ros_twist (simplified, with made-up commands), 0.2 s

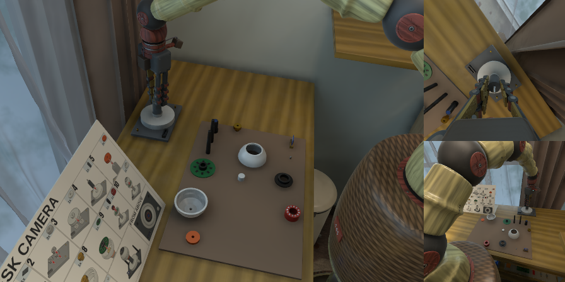R 701 -398 96, 0 0 -100, 72 -70 1, 27. Camera 542 537 829, -2 -72 -69, -100 -4 6

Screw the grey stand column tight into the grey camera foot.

twist: {linear: {x: 0.000, y: 0.000, z: 0.000}, angular: {x: 0.01, y: -0.04, z: -2.07}}
gripper: {position: 0.024}
